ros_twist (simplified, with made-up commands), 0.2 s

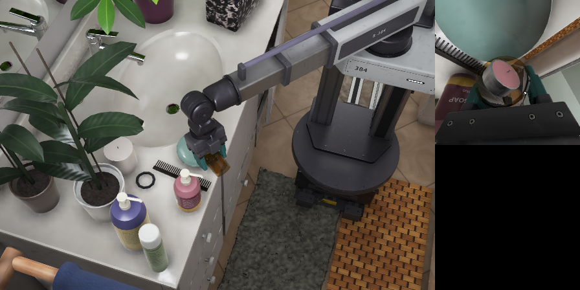R 563 -372 54, 14 22 -97, -82 57 1, 53. Base. Camera 1242 -103 1257, -51 -19 -84, -31 95 -2

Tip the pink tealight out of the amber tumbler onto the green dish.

twist: {linear: {x: 0.003, y: 0.005, z: -0.011}, angular: {x: -0.84, y: 0.60, z: -0.01}}
gripper: {position: 0.048}
cmd_vel: {linear: {x: 0.000, y: 0.000}, angular: {z: 0.00}}
